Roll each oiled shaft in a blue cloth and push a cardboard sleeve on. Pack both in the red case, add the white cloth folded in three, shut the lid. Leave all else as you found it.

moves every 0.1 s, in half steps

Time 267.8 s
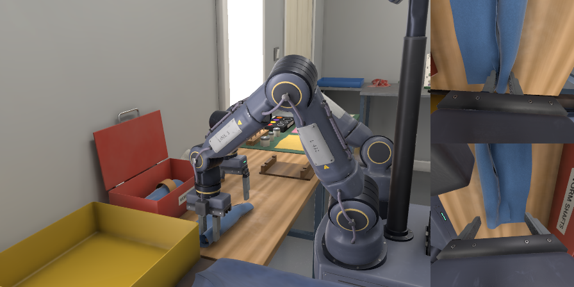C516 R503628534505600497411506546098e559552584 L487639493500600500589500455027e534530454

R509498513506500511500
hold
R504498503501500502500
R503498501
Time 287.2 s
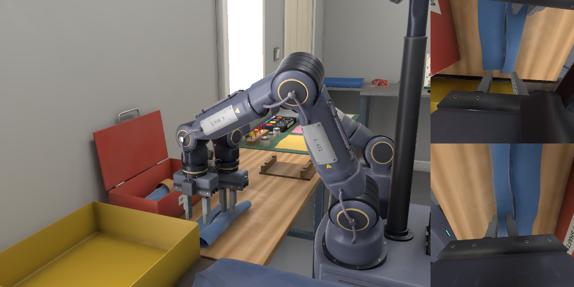C516 R500632518500600500411500546017e553554572 L480625492500600500589500455042e537529452

R485504510
R487504509500500500497e491516505
R487502509500500500496
R485502510500500500508
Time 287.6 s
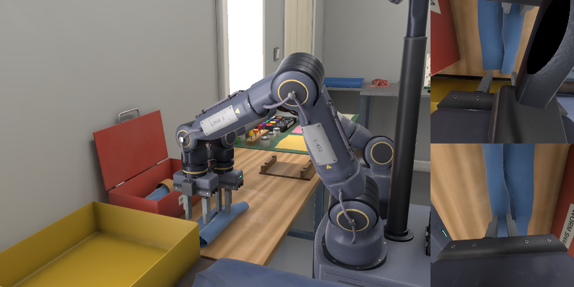C516 R497633520500600500411500546017e552556573 L480625492500600500589500455042e537529452

R485502510
R485504510
R489504508
R492504506
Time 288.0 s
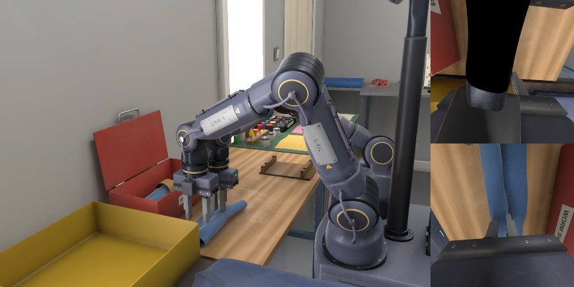C516 R494632521500600499411501546016e551557572 L480624492500600500589501455042e537529452

hold
hold
hold
R500506504
R498506505
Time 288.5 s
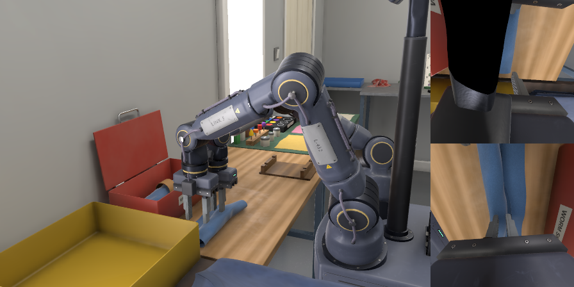C516 R493632521500600499411501546016e550558572 L480624492500600500589500455042e537529452

R492506506
R489508508
R487508509
R488508511
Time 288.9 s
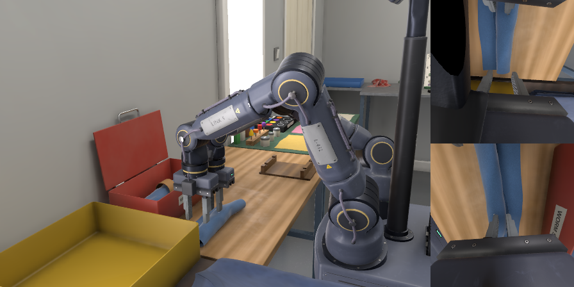C516 R491632523501600499411501546016e550559572 L480624492500600500589501455042e537529452

R488510511
R486512512
R485514510
R487516509
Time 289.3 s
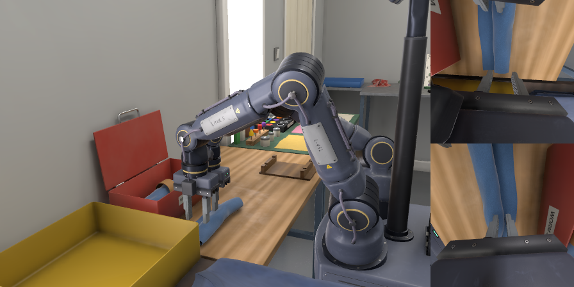C516 R487632524501600499411501546016e549560571 L480624492500600500589500455042e537529452

R489516510
R489518510
R493518508
R497516504
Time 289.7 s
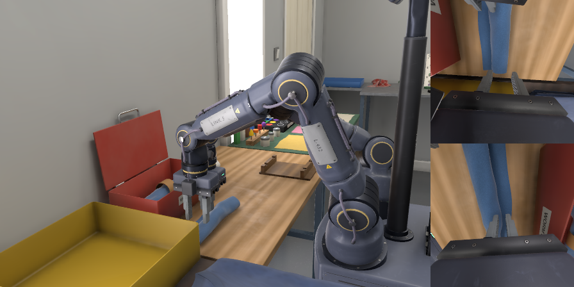C516 R485633526500600499411501546015e548562571 L480625492500600500589500455042e537529452

hold
hold
R505514502
hold
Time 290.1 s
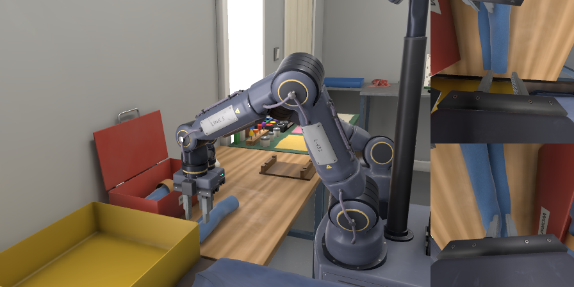C516 R484633526500600499411500546015e547562571 L480625492500600500589500455042e537529452

hold
R507510501
R507506501
R506498499
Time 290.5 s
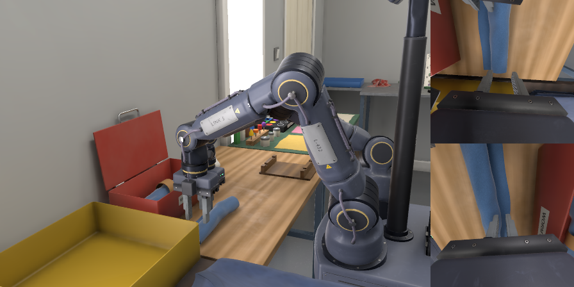C516 R484633526500600499411500546015e548562571 L480625492500600500589500455042e537529452

R506490499
R508482498
R512478496
R519482493
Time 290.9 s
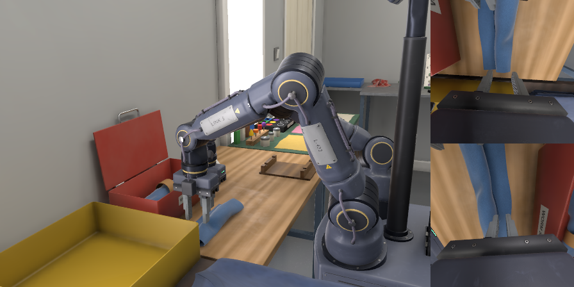C516 R485631526500600500411500546015e549560571 L480624492500600500589500455042e537529452

R526488489
R531494486
R532498483
R526500489
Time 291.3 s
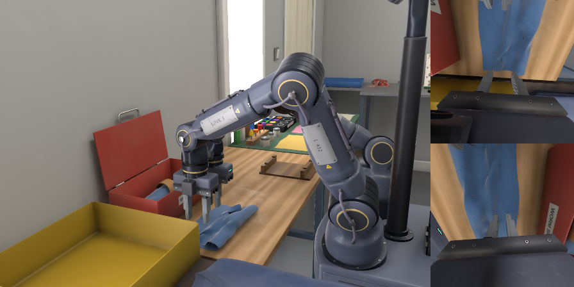C516 R491629523500600500411500546015e551557571 L480624492500600500589500455042e537529452

R519504493
R510508497
R504510500
R503512501
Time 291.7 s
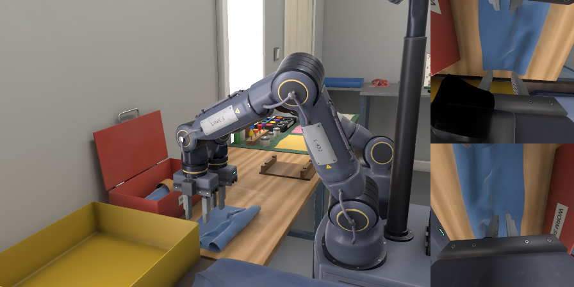C516 R493630522500600500411500546015e551556572 L480624492500600500589500455042e537529452

R503512501
R503508501
R503504501
hold
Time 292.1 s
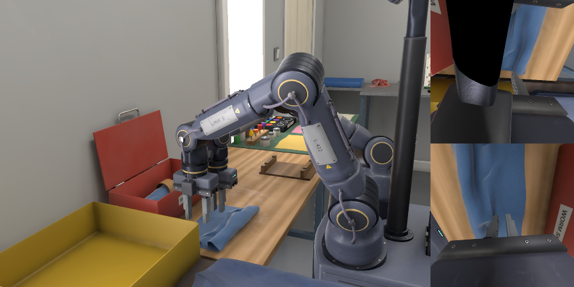C516 R493632522500600500411500546015e551557572 L480624492500600500589500455042e537529452

hold
hold
hold
hold
R504496500e498504505 L506500499500500500506
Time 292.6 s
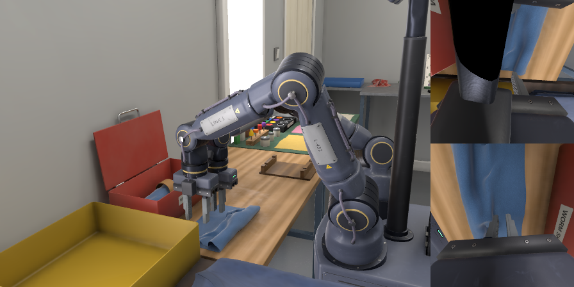C516 R493633522500600500411500546015e551557572 L480624492500600500589500455042e537529452

R508492498 L512500498500500500518
R512488496 L519502497
R516484492 L525504496498500501531
R521484489 L529506496
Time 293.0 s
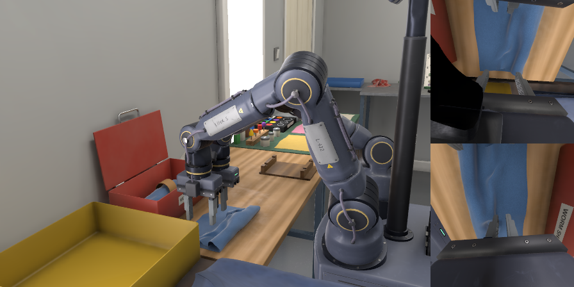C516 R494631521500600500411500546015e552556572 L482625491500600500589500455059e539528451

R528486488 L529506496500500500521
R533492485 L531506495
R538496482 L533506494500500500512
R536496483 L529506496
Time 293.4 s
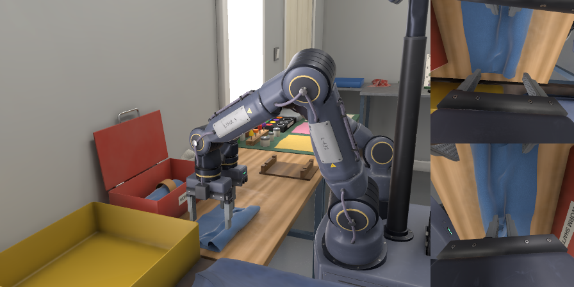C516 R501629517500600500411500546015e554553572 L489627490499600500589500455098e543527450

R533498485 L525508496
R525502487 L519514497
R516506492 L512516498
R510510497 L509518500
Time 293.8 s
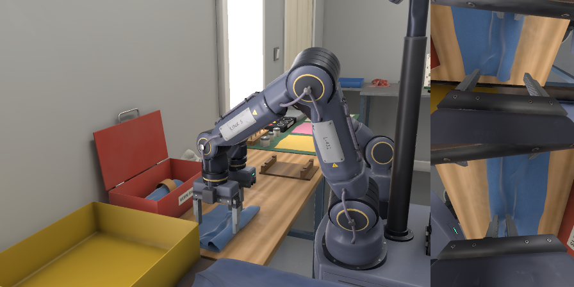C516 R506629515500600500411500546015e555551572 L493630489499600500589500455098e544527449

R505512502 L504518500
R503512501 L504520500
R503512501 L506522499
R503508501 L507522501
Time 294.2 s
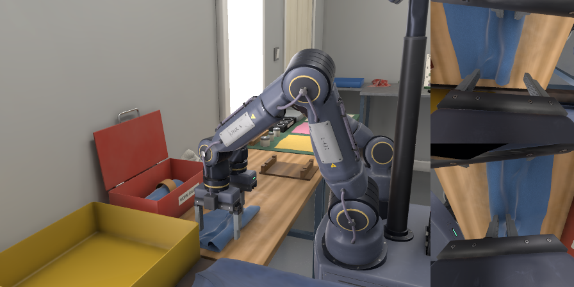C516 R506632515500600500411500546015e555551572 L493634489500600500589500455098e542527450

R501506502 L505518502
R501504502 L503512501500500500500
L503508501
L503504501
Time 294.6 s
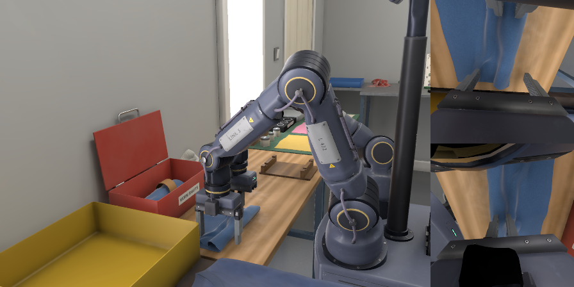C516 R506632515500600500411501546016e555552572 L494638489500600500589500455098e540528451

hold
hold
hold
R504504500
R506504499
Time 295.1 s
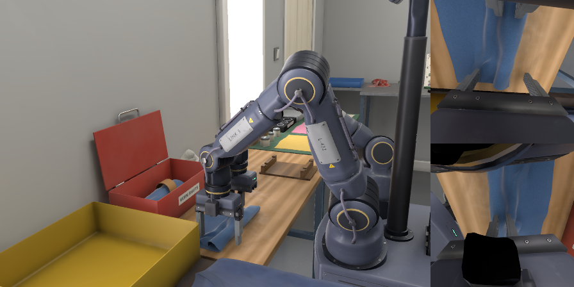C516 R507632514500600499411501546016e555552572 L494638489500600500589500455098e540528451

R510504497
R512502496
R513502495
R515502494
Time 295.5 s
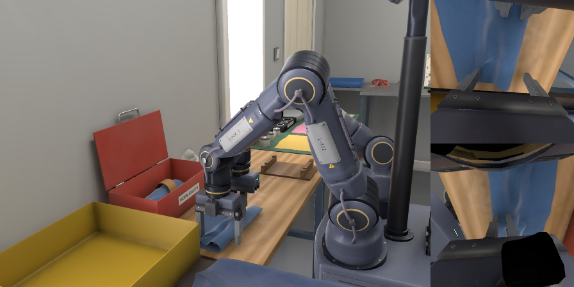C516 R508633513500600500411500546016e555551572 L494638489500600500589500455098e540528451

R517502493
R517502493
R518504495
R518504495
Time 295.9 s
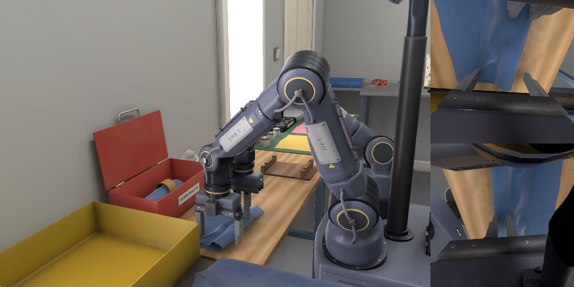C516 R511632512500600500411500546016e556550572 L494638489500600500589500455098e540528451

R517504493e497504504
R515504494
R516504496
R516504496
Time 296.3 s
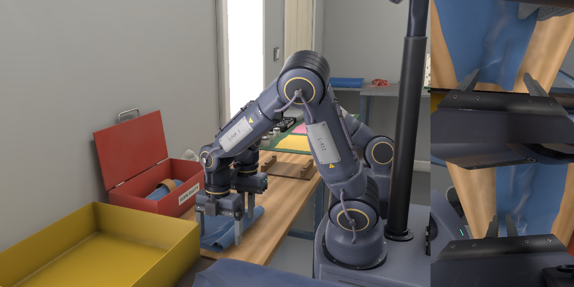C516 R514632511500600500411500546015e556549572 L494638489500600500589500455098e540528451

R517504493
R515504494
R515504494
R515504494
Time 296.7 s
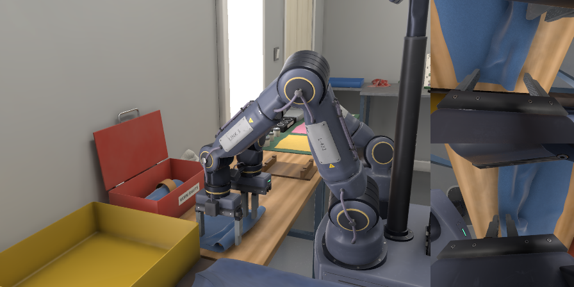C516 R516632510500600500411500546015e557548571 L494638489500600500589500455098e540528451

R513506495
R510506497
R507504501
hold
